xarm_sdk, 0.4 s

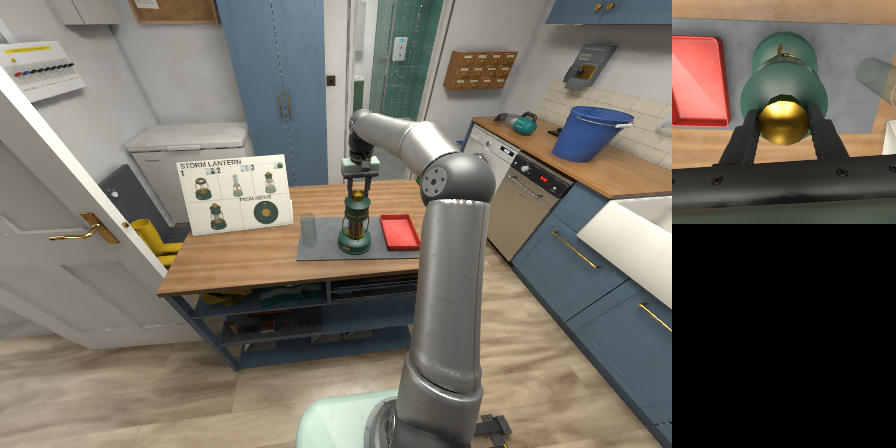R 641 0 247, 0 0 -100, -4 100 0, 45. Camera 16 141 676, 74 -8 -67, -10 -99 0
arm.set_servo_cartesian([640.6, 0.4, 246.7, -179.8, -0.3, -177.7])
arm.set_gripper_position(344)

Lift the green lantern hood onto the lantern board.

arm.set_servo_cartesian([642.0, 2.2, 277.8, -179.8, -0.2, -179.9])
arm.set_gripper_position(253)
